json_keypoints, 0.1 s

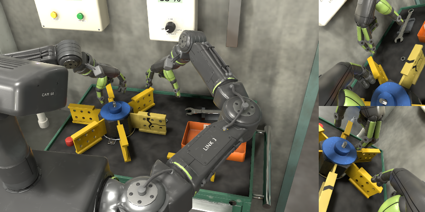R 590 -153 1105, 1 0 -100, 40 92 0, 96, tips 15 -12 123, 24 105 125, 6 106 125, -10 40 66, -21 39 59. L 524 6 1115, 1 0 -100, -83 56 -1, 62, tips 15 -8 124, 24 -85 125, 6 -85 125, -10 -40 66, -22 -39 59. Base. Camera -324 -349 1762, 77 18 -62, 18 -98 -6
{"right": {"points": [588.7, -152.6, 1225.3, 566.5, -205.8, 1105.1, 612.8, -99.4, 1105.4], "thumb": [15.5, -11.6, 123.0], "index": [23.9, 105.0, 124.6], "middle": [6.2, 106.0, 125.2], "ring": [-10.1, 40.1, 66.1], "little": [-21.5, 39.1, 59.4]}, "left": {"points": [523.2, 5.7, 1235.3, 490.3, 28.7, 1115.0, 558.4, -16.8, 1115.6], "thumb": [15.0, -8.4, 124.1], "index": [23.8, -85.5, 124.8], "middle": [5.9, -85.2, 124.9], "ring": [-9.8, -39.9, 66.0], "little": [-21.7, -39.4, 59.2]}, "base": [0.0, 0.0, 0.000]}

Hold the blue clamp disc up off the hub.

{"right": {"thumb": [15.9, -12.0, 123.4], "index": [24.2, 105.6, 124.2], "middle": [6.1, 106.3, 125.1], "ring": [-10.1, 40.2, 65.5], "little": [-20.8, 38.8, 59.7]}, "left": {"points": [523.2, 5.7, 1235.3, 490.2, 28.8, 1115.0, 558.6, -16.8, 1115.6], "thumb": [15.1, -8.2, 124.1], "index": [23.7, -85.7, 124.8], "middle": [5.9, -85.4, 125.0], "ring": [-9.9, -39.8, 66.0], "little": [-21.7, -39.6, 59.1]}}
